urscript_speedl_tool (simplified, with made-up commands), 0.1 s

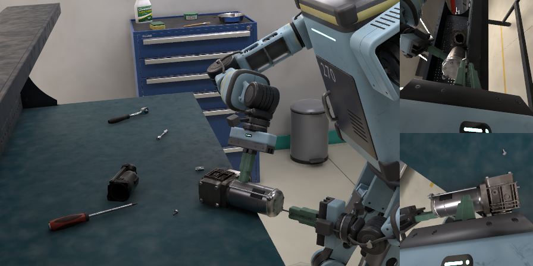R 80 612 1331, -26 90 -35, -82 -2 57, 0. L 201 694 1283, -81 -1 59, -7 99 -9, 7. Base. Camera 697, -2 34 94, 100 5 0

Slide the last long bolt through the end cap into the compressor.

right: speedl(in_tool([0.000, 0.000, 0.000, 0.00, 0.00, 0.00]), a=5)
right: rq_move(255)
left: speedl(in_tool([0.004, 0.007, 0.012, 0.00, 0.00, 0.00]), a=5)
left: rq_move(255)
set_base([0.000, 0.000, 0.00])
